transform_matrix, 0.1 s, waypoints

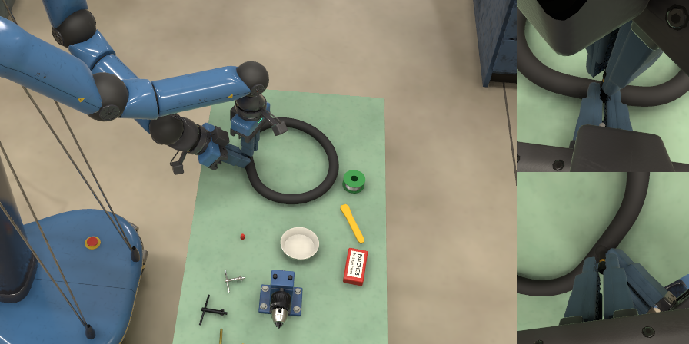R 569 32 72, 0 0 -100, -43 -90 0, 9. L 551 27 32, 73 23 -64, 30 -96 0, 8. Base. Camera 702 -1270 1599, -5 63 -78, 99 11 2
right matrix: 0.901 -0.433 0.000 0.569 -0.433 -0.901 -0.004 0.032 0.002 0.004 -1.000 0.072; gripper: 0.009
left matrix: 0.611 0.295 0.734 0.551 0.190 -0.955 0.226 0.027 0.768 0.002 -0.640 0.032; gripper: 0.008
base: 0.000 0.000 0.000

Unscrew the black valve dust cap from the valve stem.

right matrix: 0.984 -0.178 0.003 0.569 -0.178 -0.984 -0.002 0.032 0.004 0.002 -1.000 0.072; gripper: 0.007
left matrix: 0.618 0.287 0.732 0.551 0.182 -0.958 0.222 0.027 0.765 -0.004 -0.644 0.032; gripper: 0.000
